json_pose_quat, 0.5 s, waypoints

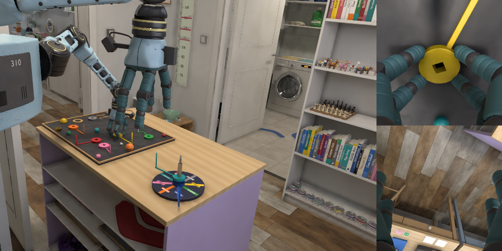R 562 -93 1218, 0 0 -100, 0 100 0, 112, tips 19 -66 131, 19 66 131, -19 66 131, -19 -66 131. L 88 638 803, -1 0 -100, -2 -100 0, 29, tips 19 23 130, 19 -23 130, -19 -22 130, -19 22 130. Base. Camera 791 -602 1400, -25 90 -35, 95 30 9
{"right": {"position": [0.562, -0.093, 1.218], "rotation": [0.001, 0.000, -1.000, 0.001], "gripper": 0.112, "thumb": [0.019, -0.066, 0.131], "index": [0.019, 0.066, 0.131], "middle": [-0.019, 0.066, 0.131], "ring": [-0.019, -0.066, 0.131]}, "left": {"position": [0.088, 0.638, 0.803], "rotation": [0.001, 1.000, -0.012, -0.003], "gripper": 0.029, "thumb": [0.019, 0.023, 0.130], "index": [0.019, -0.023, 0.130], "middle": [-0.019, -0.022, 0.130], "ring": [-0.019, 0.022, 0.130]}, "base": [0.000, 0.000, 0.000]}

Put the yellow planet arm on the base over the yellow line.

{"right": {"position": [0.562, -0.093, 1.219]}, "left": {"position": [0.088, 0.638, 0.878], "rotation": [0.002, 1.000, -0.012, -0.002], "gripper": 0.015, "thumb": [0.019, 0.014, 0.128], "index": [0.019, -0.008, 0.126], "middle": [-0.019, -0.008, 0.126], "ring": [-0.019, 0.007, 0.126]}}
